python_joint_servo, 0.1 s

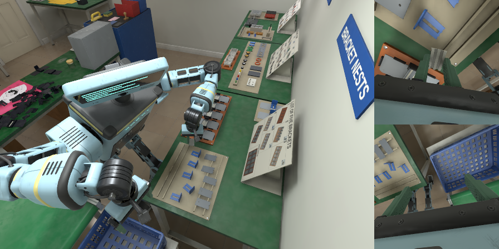R joints 4 136 41 99 131 -88 35, 469 -312 312, 0 0 -100, 0 -100 0, 110. L joints 131 45 -107 131 -86 80 28, 363 177 60, -7 3 -100, -83 -55 5, 28. Torso joints 367. Base. Camera 729 -397 923, -39 56 -73, 84 54 -3
right.servo_j([0.068, 2.375, 0.709, 1.725, 2.279, -1.540, 0.606])
right.gripper.move(0.110)
left.servo_j([2.280, 0.789, -1.862, 2.293, -1.504, 1.402, 0.483])
left.gripper.move(0.028)
torso.move(0.367)
base.move(0.000, 0.000, 0.000)

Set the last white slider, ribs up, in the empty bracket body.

right.servo_j([0.067, 2.375, 0.708, 1.726, 2.278, -1.540, 0.607])
left.servo_j([2.281, 0.923, -1.872, 2.316, -1.506, 1.437, 0.217])
left.gripper.move(0.025)
